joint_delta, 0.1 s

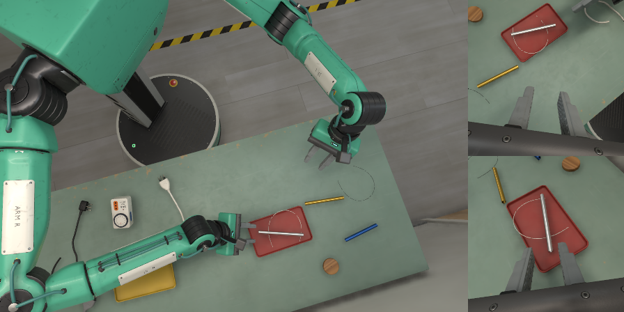R joints 85 61 -110 110 45 -33 -131, 642 -279 920, 62 29 -73, 43 -90 1, 32. L joints 64 7 -42 72 -112 98 -41, 692 -25 1052, -3 -47 -88, -100 0 3, 32. Torso joints 679. Camera 566 -243 1824, -9 16 -98, 87 49 0

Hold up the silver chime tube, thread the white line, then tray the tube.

R515515498518516492488500 L500500500499500500500500
